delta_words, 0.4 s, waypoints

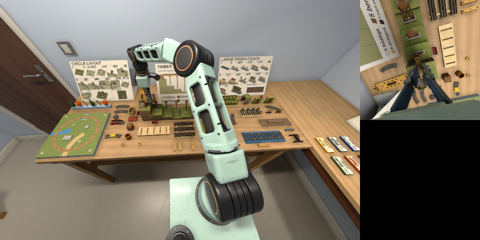R -199 535 587, 0 100 0, 7 0 -100, 13. Base. Camera 699, 0 79 61, 100 0 0

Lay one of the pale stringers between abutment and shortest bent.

R down 8 tipaway 0 close 4 B500501500
